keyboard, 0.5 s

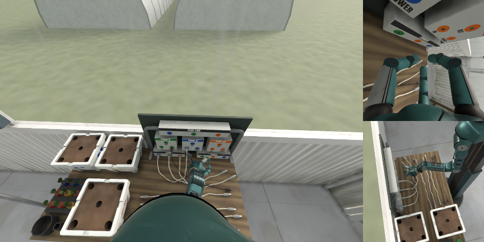R 162 779 343, 64 53 55, 76 -50 -41, 24, tips 0 -20 152, 18 10 152, -17 10 152. Base. Camera 1694, 0 74 67, 100 0 0

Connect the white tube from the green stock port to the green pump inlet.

> d76 f66 s12 i1 e19 j5 x1
